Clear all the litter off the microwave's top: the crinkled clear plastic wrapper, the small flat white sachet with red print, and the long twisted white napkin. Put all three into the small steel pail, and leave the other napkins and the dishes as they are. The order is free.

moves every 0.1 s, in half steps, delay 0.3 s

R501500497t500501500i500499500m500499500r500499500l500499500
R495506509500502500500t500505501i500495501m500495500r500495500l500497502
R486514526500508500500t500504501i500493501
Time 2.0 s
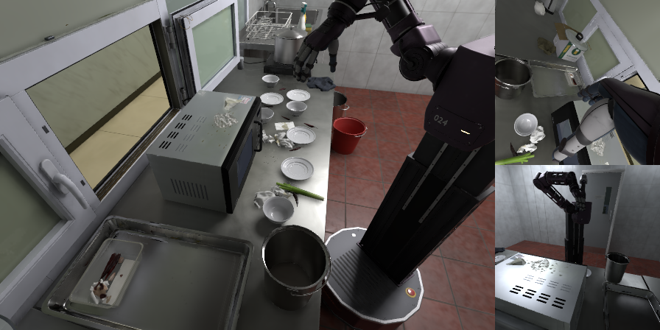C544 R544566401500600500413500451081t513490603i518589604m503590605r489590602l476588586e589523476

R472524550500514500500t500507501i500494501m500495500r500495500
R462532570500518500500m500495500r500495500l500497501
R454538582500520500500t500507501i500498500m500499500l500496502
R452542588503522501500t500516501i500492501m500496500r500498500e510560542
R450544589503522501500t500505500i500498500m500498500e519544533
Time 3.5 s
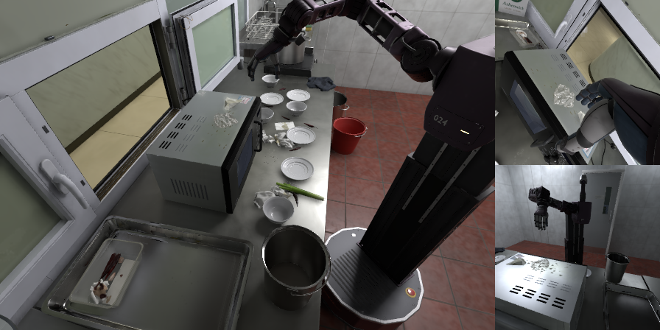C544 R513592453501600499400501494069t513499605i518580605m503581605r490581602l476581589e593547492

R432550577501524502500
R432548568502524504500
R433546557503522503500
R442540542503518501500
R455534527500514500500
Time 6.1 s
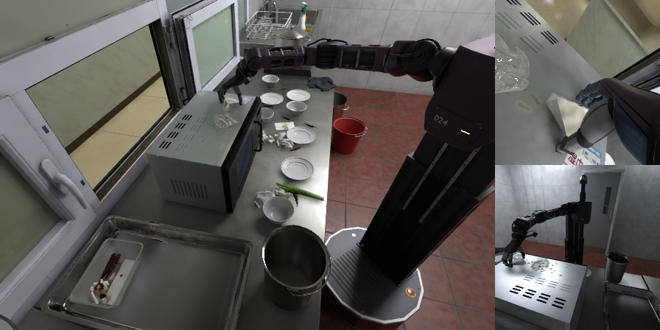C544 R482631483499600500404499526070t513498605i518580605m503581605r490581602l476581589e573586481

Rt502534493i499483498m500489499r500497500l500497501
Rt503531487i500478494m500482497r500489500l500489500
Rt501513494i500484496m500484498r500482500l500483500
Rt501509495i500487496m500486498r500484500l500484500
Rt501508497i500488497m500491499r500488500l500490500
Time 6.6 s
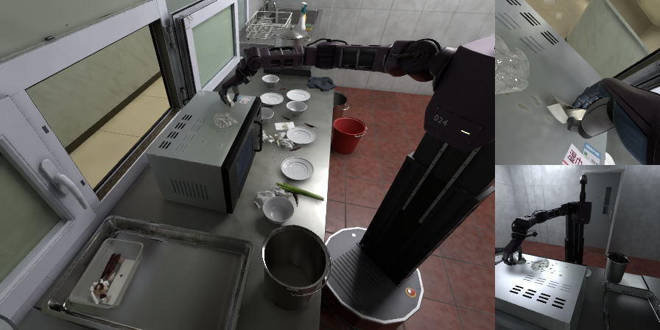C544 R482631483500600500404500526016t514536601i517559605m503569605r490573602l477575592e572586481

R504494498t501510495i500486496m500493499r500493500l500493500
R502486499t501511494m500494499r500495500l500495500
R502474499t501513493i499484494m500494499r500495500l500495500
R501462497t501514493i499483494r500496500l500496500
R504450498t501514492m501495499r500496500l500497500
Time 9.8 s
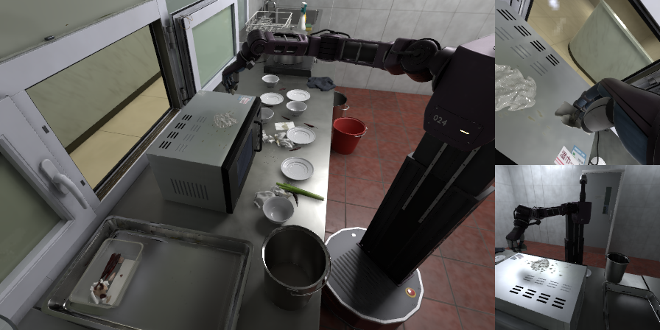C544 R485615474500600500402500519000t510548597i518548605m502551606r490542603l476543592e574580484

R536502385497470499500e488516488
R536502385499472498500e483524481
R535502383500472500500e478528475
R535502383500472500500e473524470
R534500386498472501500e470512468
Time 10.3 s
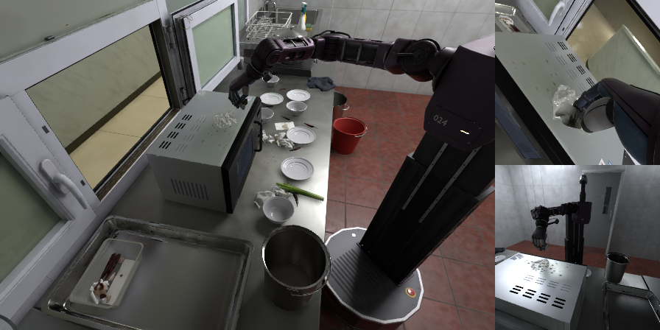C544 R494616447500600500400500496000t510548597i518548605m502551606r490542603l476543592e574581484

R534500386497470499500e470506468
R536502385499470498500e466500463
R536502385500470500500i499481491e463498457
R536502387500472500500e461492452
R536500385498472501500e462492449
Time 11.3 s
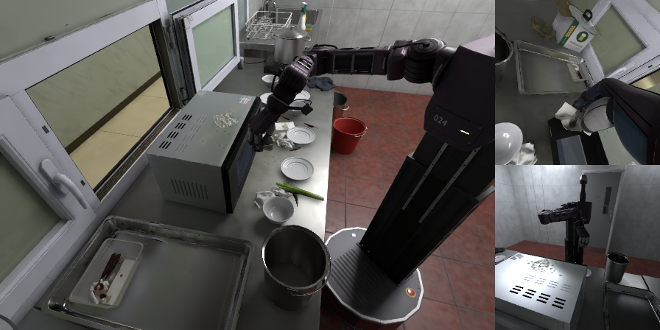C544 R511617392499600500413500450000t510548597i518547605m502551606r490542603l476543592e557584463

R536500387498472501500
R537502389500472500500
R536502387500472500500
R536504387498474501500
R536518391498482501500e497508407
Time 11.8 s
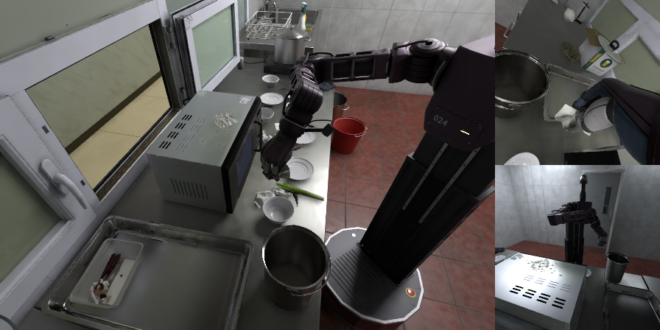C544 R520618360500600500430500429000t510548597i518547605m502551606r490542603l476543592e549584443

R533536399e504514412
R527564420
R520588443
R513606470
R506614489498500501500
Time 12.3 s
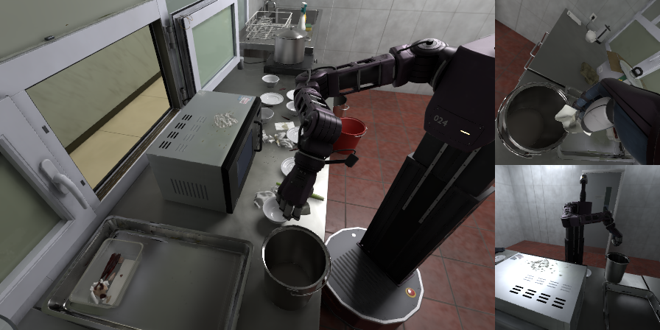C544 R528621335500600500443501418000t510548597i518547605m502551606r490542603l476543592e548587419

R502612499
R503600501t506513492i498482492
R503578501t505507497i499486495m502490496r500501500l500502500
R503556501t503490505i499498499m502498498r500507500l499507500
R503530501t502471507i498514500m501510499r500516500l500517500
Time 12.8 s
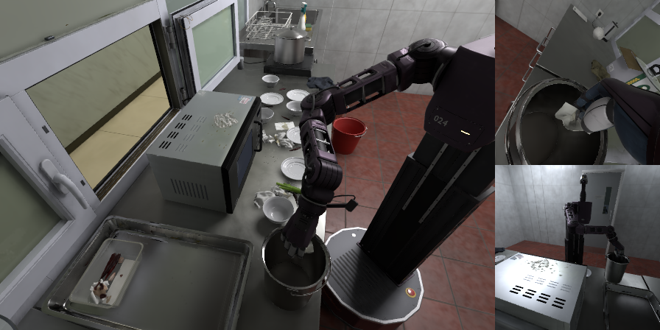C544 R531647325500600500444500417000t510548597i518547605m502551606r490542603l476543592e553600411

Rt502467507i497516500m501511498r500519501
Rt504465505i498517500m500511499r500513500
Rt501487501i499507500m500505500l501507499
Rt500498500i500501500m500501500r500502499
Rt499504500
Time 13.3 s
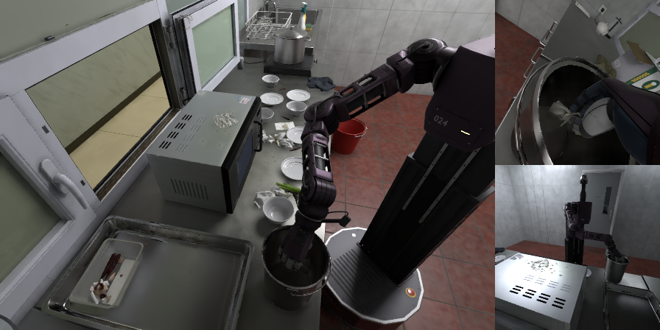C544 R531660325500600500444500417017t512527604i518556605m503558605r489556603l476557592e556606410

Rl500501500
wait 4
R503498501
hold
hold
hold
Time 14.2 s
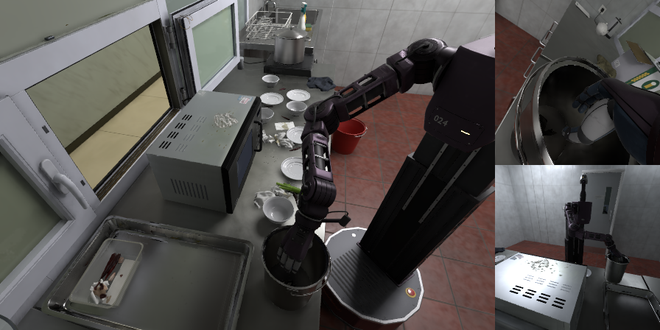C544 R531660325500600500443500418033t513517605i518562605m504562605r489562602l477564592e556606410

R504476500
R504448500
R504418498
R502400499t500499500i500501500m500501500r500501500l500501500
R502388504
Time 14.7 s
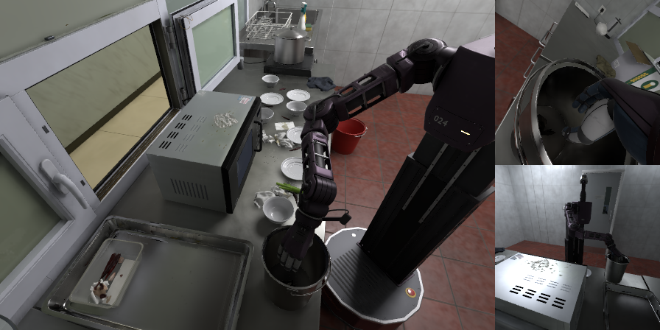C544 R532657325500600500443500418033t513517605i518562605m504562605r489562602l477564592e556606411

R500384515r500501500
R495392537
R489406562e478444558
R485432588502502499500e482442581
R482456605502508499500e492454603
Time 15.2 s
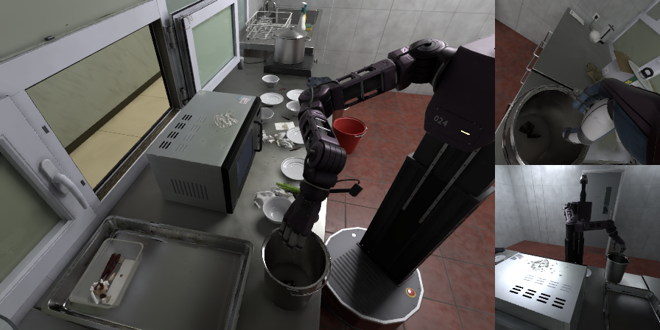C544 R531631327500600499443499418034t513516605i518563605m504563605r489563602l477565592e551595413

R479480613502516499500e503474604
R480490615500524500500
R480494615500530500500
R480494615500532500500
R478494616502532499500
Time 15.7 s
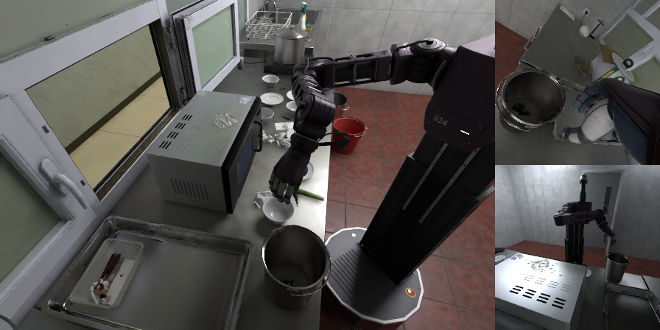C544 R526618352499600500437499422034t513516605i518563605m504563605r489563602l477565592e547584434

R478494616502530499500
R478494616502530499500
R479492613500530500500
R480492615500532500500
R479494613500532500500
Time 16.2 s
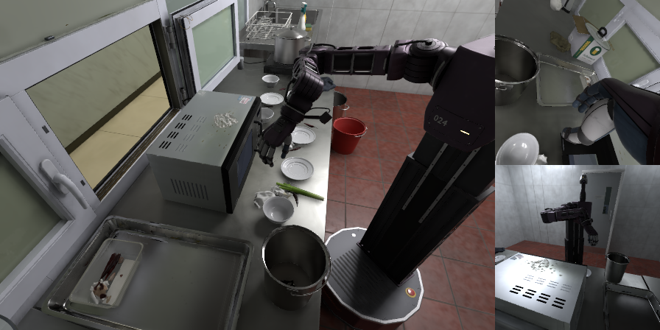C544 R519617381499600500419499442034t513516605i518563605m504563605r489563602l477565592e554581458

R478494616502532499500
R479492613503530501500
R479492613501530502500
R477492614500530500500
R477494614500532500500
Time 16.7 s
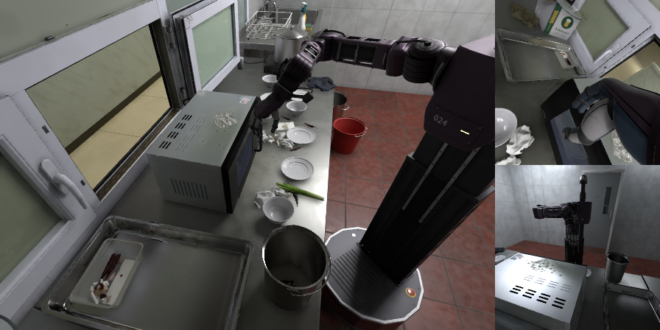C544 R513615411500600500406499466034t513516605i518563605m504563605r489563602l477565592e566576477

R477494614501532502500
R479494613503530501500
R479492613502530499500
R477492614500530500500
R477492614501532502500
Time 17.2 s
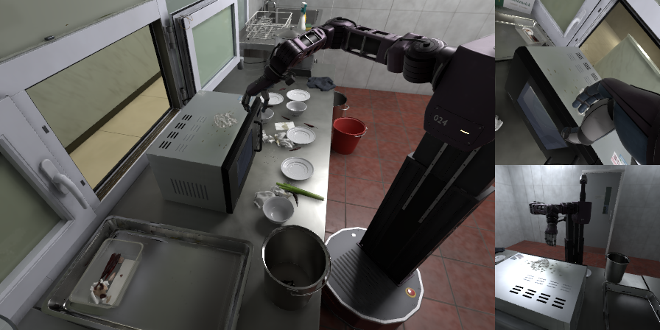C544 R507614440499600500400499493034t513516605i518563605m504563605r489563602l477565592e579570488

R479494613501532502500
R477494609500530500500
R477496605502528499500
R480502592503526501500
R486512570503522501500
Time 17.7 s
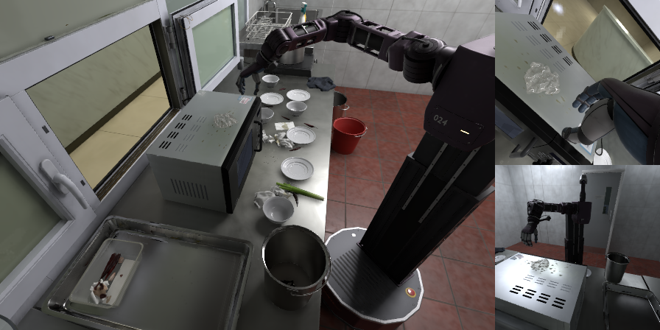C544 R501612467499600500402499517034t513516605i518563605m504563605r489563602l477565592e586566492

R491518544501516502500
R498514519
hold
hold
hold
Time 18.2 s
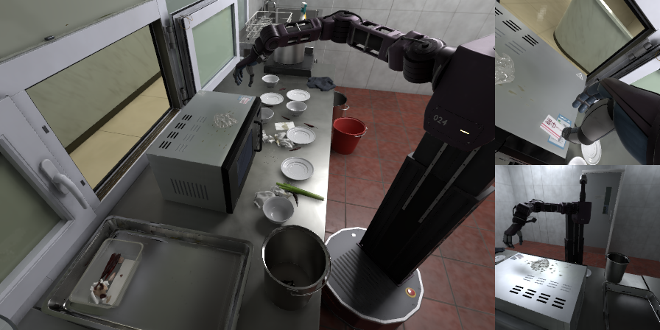C544 R496614489499600500408499538034t513516605i518563605m504563605r489563602l477565592e585566492

hold
hold
R498500496
hold
R500498496
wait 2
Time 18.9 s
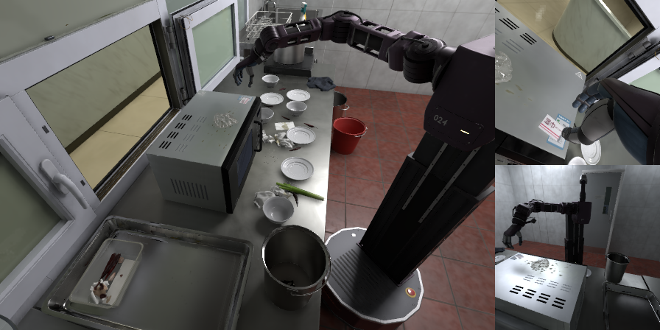C544 R496615489498600500408498538034t513516605i518563605m504563605r489563602l477565592e585566492

hold
R501514497l500501500
R501532497500502500500
R501550497
R502560499500502500500
R502556499500502500500
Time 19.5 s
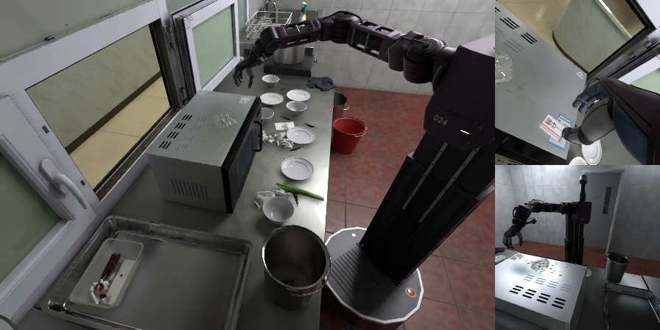C544 R496617489498600501408498538034t513516605i518563605m504563605r489563602l477565592e585567492

R501546497
R503532497
R504520498
hold
R501506497502502499500t500499500
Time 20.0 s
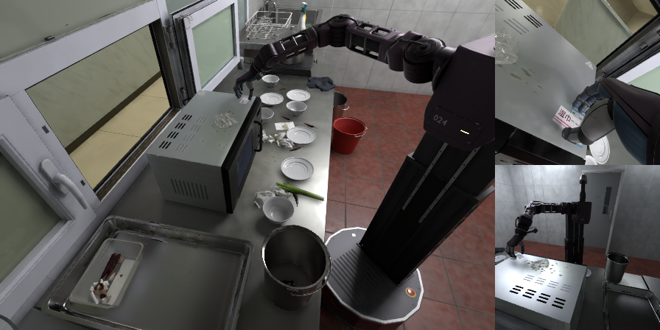C544 R496629489498600500408499540035t513516605i518563605m504563605r489563602l477566592e583569491

hold
Rt500504500i500495500m500495500r500495500l500494500
hold
Ri500495500m500495500r500495500l500494500
Rt500505500i500495500m500495500r500495500l500495500
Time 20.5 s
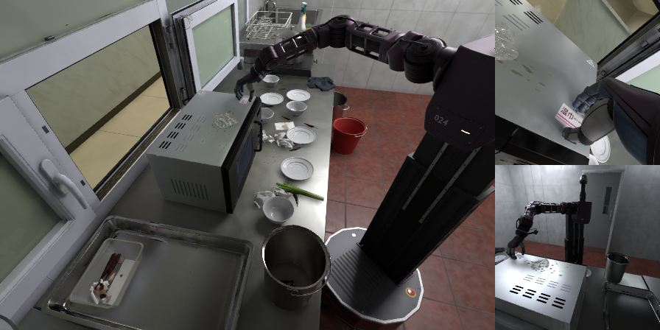C544 R496631489499600501409498541034t513516604i518563605m504563605r489563602l477565592e583569491

Rt500505500i500495500m500495500r500495500l500495500
Rt500505500i500495500m500495500r500495500l500495500
Rt500501500i500495500m500495500r500495500l501495500
Ri500495500m500495500r500495500l501495500
Ri500495500m500495500r500495500l500495500
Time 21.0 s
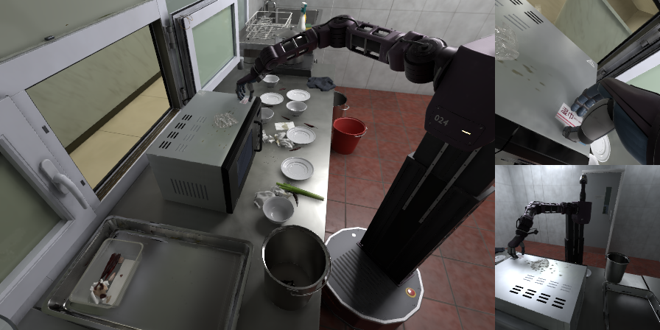C544 R496631489499600501409499541025t512518605i518555605m504555605r489555602l476557592e583569491

Ri500494500m500495500r500495500l500495500
R499506498i500494500m500495500r500495500l500495500
Ri500494500m500495500r500495500l500495500
Ri500494499m500495500r500494500l500495500
Ri500494499m500495500r500494500l500495500
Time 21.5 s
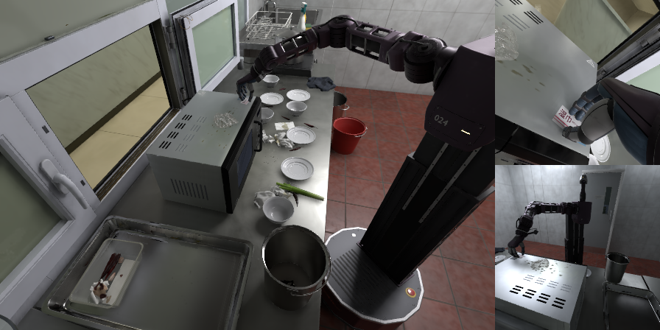C544 R496631489499600501409499541017t513517605i518547606m504547605r489547602l477548592e583569491

Rm500495500r500495500l500495500
Rt500509499m500499499
Rt501514498i499498499m500500499
Rt501516497i499497499m500500499
hold
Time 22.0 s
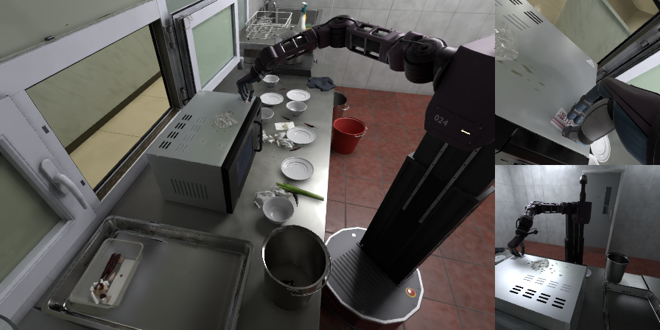C544 R496631489499600501409499541009t513517605i518538604m504539605r489539603l476541592e583569491

hold
Ri500496499m500498500
Rt501507499
hold
hold
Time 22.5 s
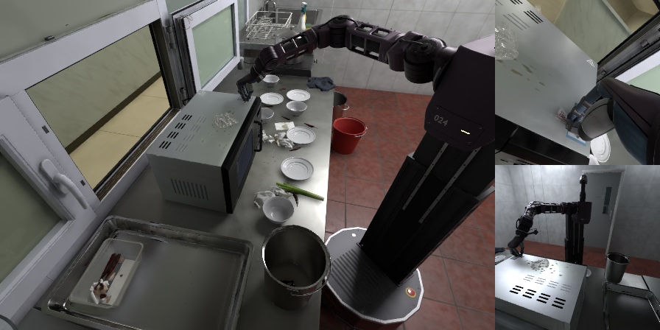C544 R496631489499600501409498541000t513527603i517538604m504540604r489538602l476540592e583569491

R499504498t500507498i499495498m500498499
hold
R499498498
R499488498t501508498
R499472498
R501456497
R503444497
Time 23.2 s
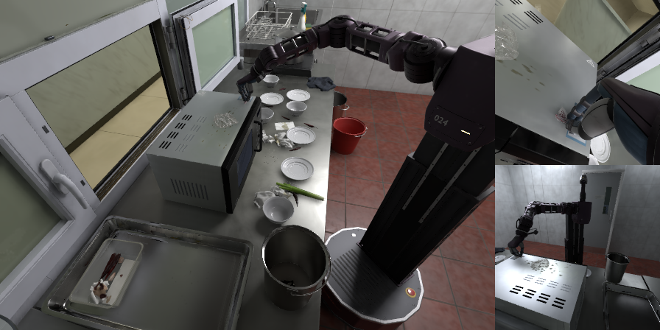C544 R496631489499600501409499541000t513528604i517538604m503538605r489538602l476540592e583569491

R503438497
R503448497
R501462497
R499480498
R502492499
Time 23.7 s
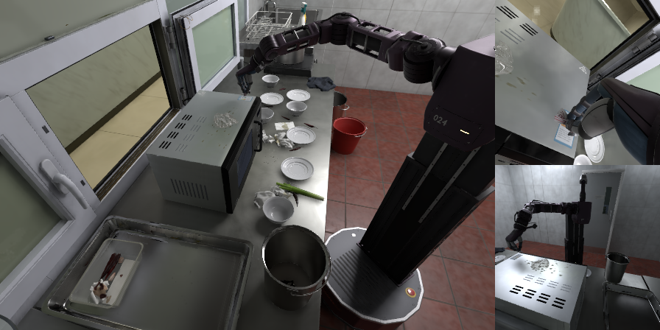C544 R496620489498600501409498541000t513528604i517538604m503538605r489538602l476540592e585567492

hold
hold
hold
hold
hold
hold
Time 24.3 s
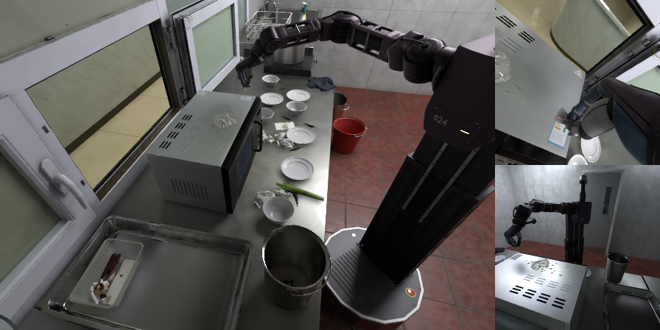C544 R496615489499600501409498541000t513528604i517538604m503538605r489538602l476540592e585566492

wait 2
R505500473500494500500
R511500447500486500500
R517500417500478500500e502506505
R521500401500474500500
R522500384500470500500
R523502382499470498500
R524502379499468498500
R525502381499468498500
